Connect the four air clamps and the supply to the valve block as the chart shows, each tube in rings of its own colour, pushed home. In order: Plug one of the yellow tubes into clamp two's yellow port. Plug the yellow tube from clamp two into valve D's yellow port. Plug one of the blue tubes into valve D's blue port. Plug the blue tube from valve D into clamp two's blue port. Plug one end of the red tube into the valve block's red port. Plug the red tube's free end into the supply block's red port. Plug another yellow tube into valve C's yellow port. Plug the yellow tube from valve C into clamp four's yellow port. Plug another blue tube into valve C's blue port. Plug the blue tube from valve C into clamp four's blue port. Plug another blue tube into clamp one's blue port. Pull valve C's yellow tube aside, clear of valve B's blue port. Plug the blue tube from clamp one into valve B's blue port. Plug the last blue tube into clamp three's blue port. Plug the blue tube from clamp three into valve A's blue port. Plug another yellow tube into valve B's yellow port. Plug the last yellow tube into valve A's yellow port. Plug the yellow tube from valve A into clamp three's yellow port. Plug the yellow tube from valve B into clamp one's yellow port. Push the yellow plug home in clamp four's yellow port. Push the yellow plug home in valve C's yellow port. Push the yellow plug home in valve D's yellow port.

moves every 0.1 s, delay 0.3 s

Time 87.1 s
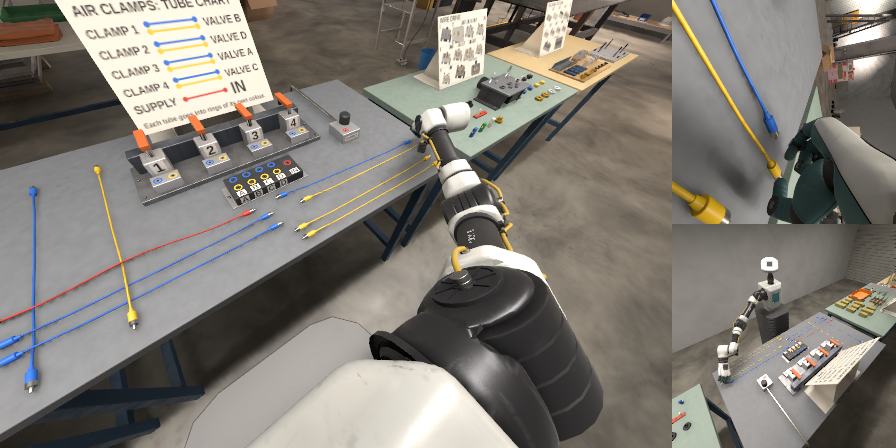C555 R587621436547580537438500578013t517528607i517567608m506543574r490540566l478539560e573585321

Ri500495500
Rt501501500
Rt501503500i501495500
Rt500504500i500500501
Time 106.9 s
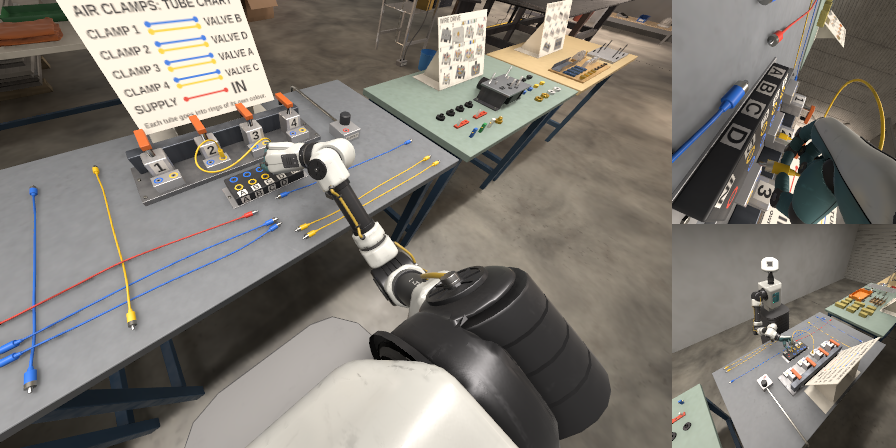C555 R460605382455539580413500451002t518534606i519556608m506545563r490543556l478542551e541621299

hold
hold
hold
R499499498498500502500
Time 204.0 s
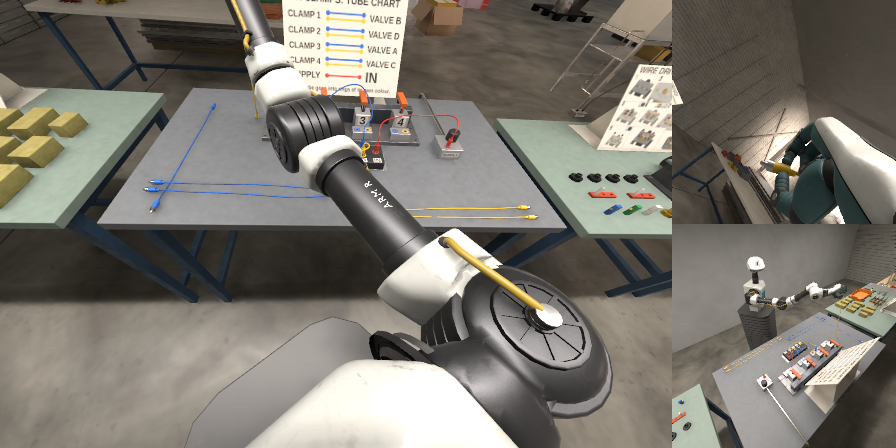C555 R421515425445548568445417514002t518534606i518556608m506545562r490543555l478542550e490549326

R495468490511504503500t501511495i502490494m500500501r500500501l500500501
R487480485507500501500t501510495i502491495
R486491485504498499500i501491495
R492496490
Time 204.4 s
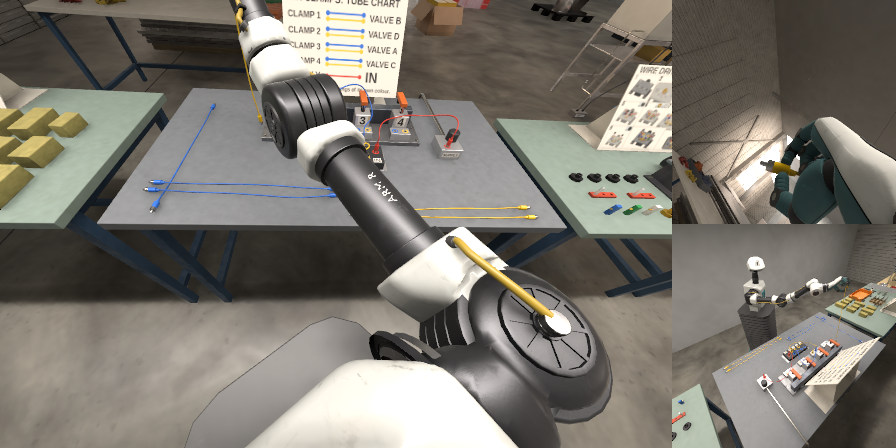C555 R424499428449531580453412504002t518534606i519556608m506545562r490544555l478542550e490542325

hold
hold
hold
hold
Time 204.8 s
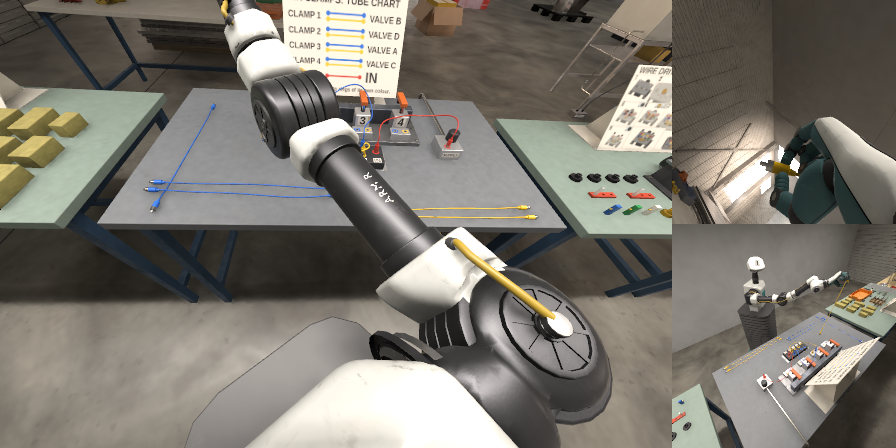C555 R419493424449525582453412497002t518534606i519556608m506545563r490544556l478542551e488541324

R500499496
hold
hold
R500498497
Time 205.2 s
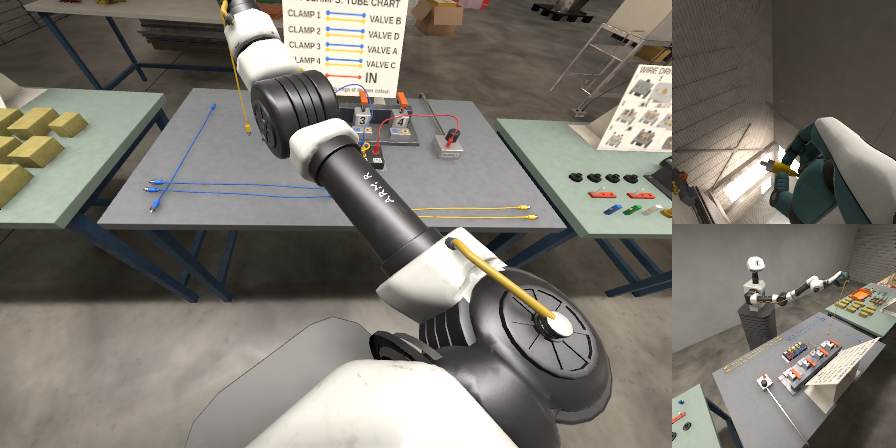C555 R420493424449525582453412497002t518534606i519556608m506545563r490544556l478542551e488541324

hold
hold
R491500489500498499500
R481502481499496498500
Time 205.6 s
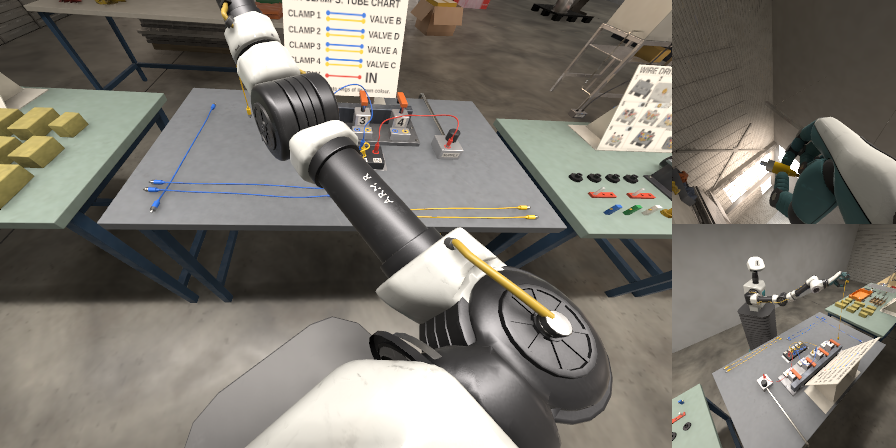C555 R420494424449525582453412497002t518534606i519556608m506545563r490544556l478542551e488542324

R471504472499493497500
R466506467498492496500
R462509460497490496500
R459511455496489496500
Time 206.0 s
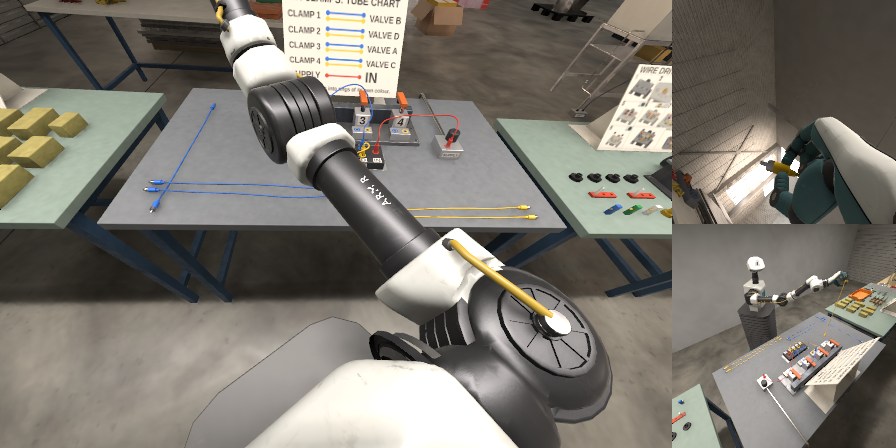C555 R416494420447526580452413497002t518534606i519556608m506545563r490544556l478542551e486543323

R458513452496488496500
R462514451496489495500
R473521452496490493500
R489526458496493492500i502490494
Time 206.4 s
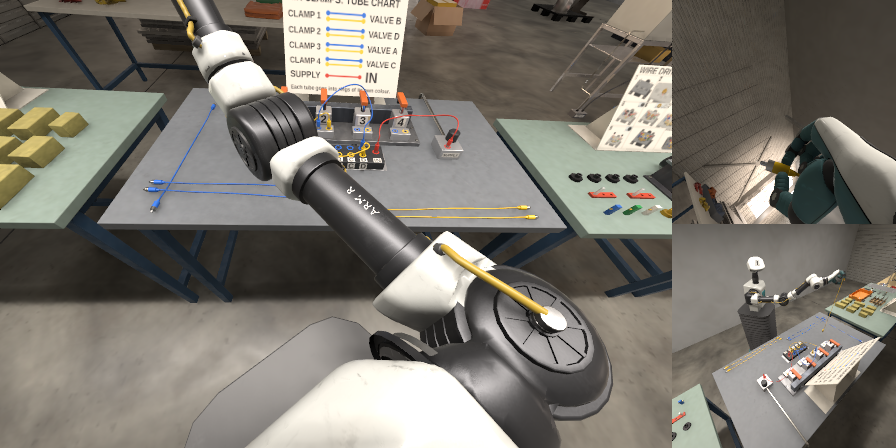C555 R400499405438533571447415493002t518534606i519556608m506545563r490544556l478542551e479547318

R513530477497498492500
R532530495499503492500t501513494i503488493
R542527507500506492500t501515492i503486491
R543523509500507493500t501516491i503485490
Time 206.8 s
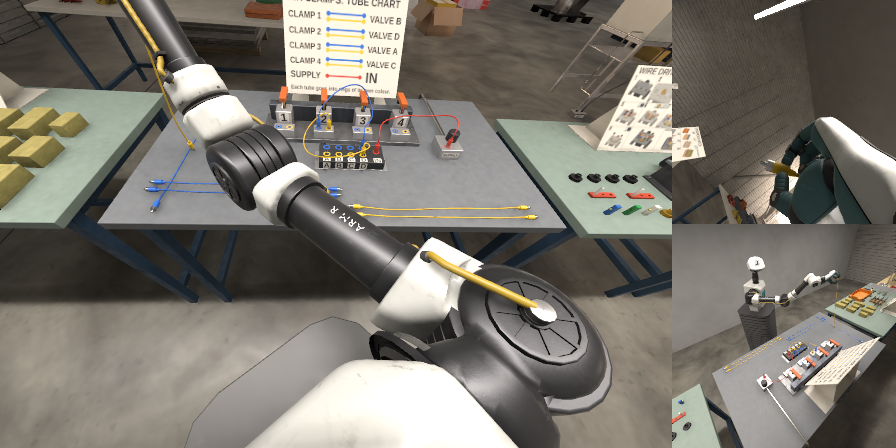C555 R389508386433542561441420491002t518534606i519556608m506545563r490544556l478542551e473556311

R546522509501509494500t502518490i504483489
R550524508502510493500t502520488i504482487
R554527507502511492500
R556528506502511492500
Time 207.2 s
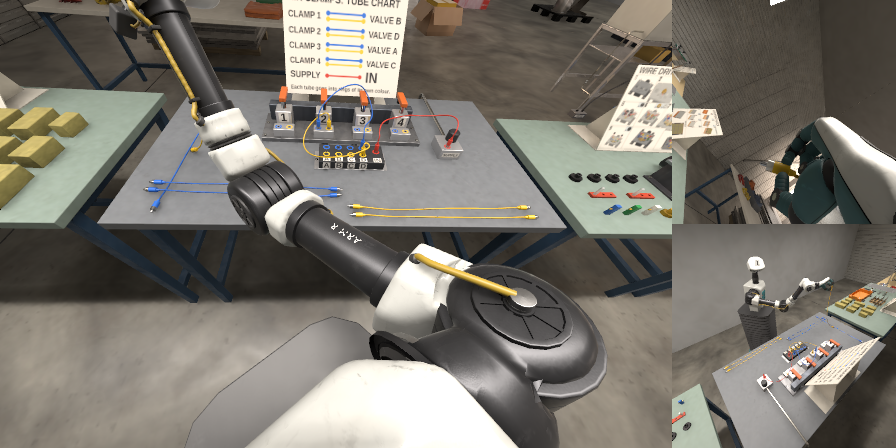C555 R404520387442549564433426496002t518534606i519556608m506545563r490544556l478542551e476570311

R556530506502511492500
R556532506502511491500
R555535505501512490500
R553535505501512490500
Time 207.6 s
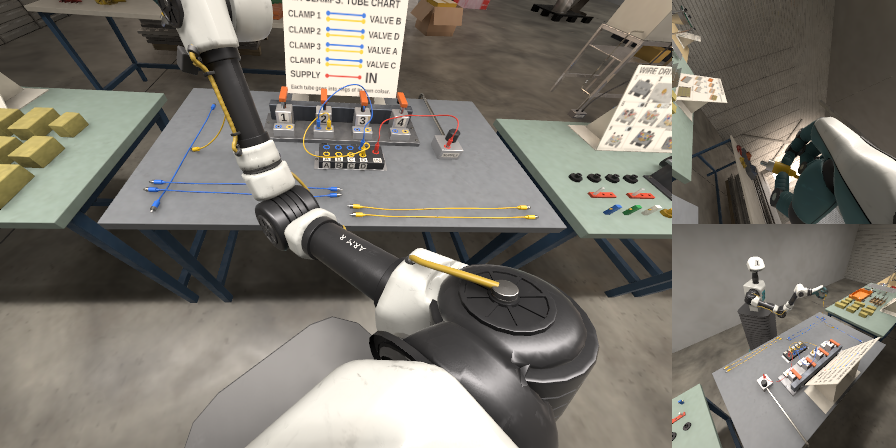C555 R426532391456552573426433504002t518534606i519556608m506545563r490544556l478542551e484584311

R552536506502511489500
R552536507502511488500
R552537508502512487500
R551536508502511487500
